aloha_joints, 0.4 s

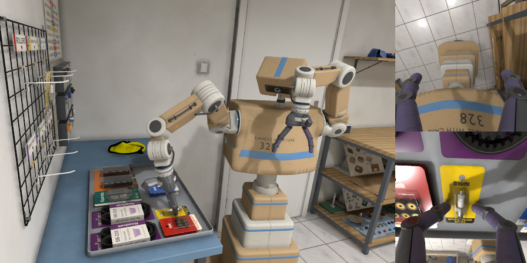R joints 129 16 123 95 58 37 -28, 329 -491 22, -5 24 -97, -98 -21 0, 33, tips 0 -25 146, 0 25 146. L joints 160 -16 -111 81 -49 68 -68, 281 -42 238, 0 0 -100, 0 -100 0, 126, tips 0 75 146, 0 -74 147. Torso joints 385. Base. Camera 1189 -555 566, -95 15 -28, 13 99 7
[2.791, -0.286, -1.936, 1.413, -0.863, 1.188, -1.191, 1.00, 0.000, 0.075, 0.146, 0.000, -0.074, 0.147, 2.248, 0.280, 2.154, 1.660, 1.004, 0.651, -0.489, 0.26, 0.000, -0.025, 0.146, 0.000, 0.025, 0.146, 0.385, 0.000, 0.000, 0.000]

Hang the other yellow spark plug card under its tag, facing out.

[2.791, -0.288, -1.937, 1.411, -0.862, 1.190, -1.192, 1.00, 0.000, 0.075, 0.146, 0.000, -0.074, 0.147, 2.246, 0.282, 2.154, 1.658, 1.003, 0.649, -0.491, 0.09, 0.000, -0.015, 0.143, 0.000, 0.009, 0.142, 0.384, 0.000, 0.000, 0.000]
